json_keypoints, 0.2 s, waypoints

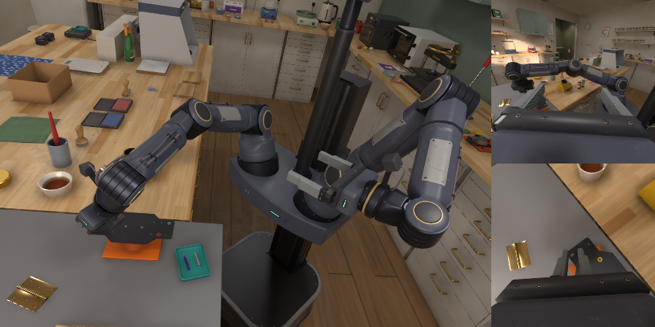R 685 -118 87, 14 -48 -87, -96 -28 0, 18. L 358 216 341, 7 -100 -7, -100 -6 -3, 110. Camera 848 453 702, -62 -52 -59, -71 69 14
{"right": {"points": [668.6, -60.8, 190.9, 703.7, -113.1, 87.0, 667.2, -123.7, 87.0]}, "left": {"points": [350.4, 335.3, 349.3, 293.5, 211.7, 339.0, 423.1, 220.0, 342.9]}}

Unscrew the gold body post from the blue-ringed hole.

{"right": {"points": [668.1, -60.8, 191.3, 694.7, -115.5, 87.4, 675.5, -121.0, 87.3]}, "left": {"points": [350.5, 335.3, 349.3, 293.5, 211.7, 338.9, 423.2, 220.0, 343.0]}}
